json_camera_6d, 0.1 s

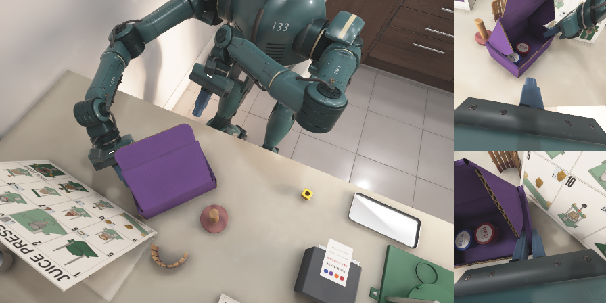R -268 82 719, 26 84 48, -90 39 -20, 9. L -84 -113 738, -43 84 34, -82 -52 23, 0. Base. Camera 1604, 2 -44 -90
{"right": {"position": [-0.268, 0.082, 0.719], "rotation": [0.356, 0.378, -0.855, -0.898, 0.391, -0.201], "gripper": 0.009}, "left": {"position": [-0.084, -0.113, 0.738], "rotation": [-0.368, 0.179, -0.912, -0.823, -0.520, 0.230], "gripper": 0.000}, "base": [0.000, 0.000, 0.000]}

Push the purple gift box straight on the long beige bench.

{"right": {"position": [-0.275, 0.058, 0.730], "rotation": [0.278, 0.405, -0.871, -0.938, 0.312, -0.154], "gripper": 0.006}, "left": {"position": [-0.084, -0.112, 0.738], "rotation": [-0.368, 0.179, -0.913, -0.823, -0.519, 0.230], "gripper": 0.000}, "base": [0.000, 0.000, 0.000]}
